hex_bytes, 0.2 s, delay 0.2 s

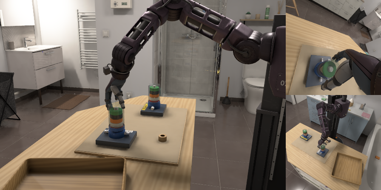R -98 311 877, 21 95 -24, -62 32 71, 73, tips 13 -4 104, 20 82 105, 5 82 105, -8 34 55, -18 33 50. Base. Camera 1282, 0 29 96, 100 0 0

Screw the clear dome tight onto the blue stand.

8097F58038087846B117E800800800800800800800800800800800800800800800800800800
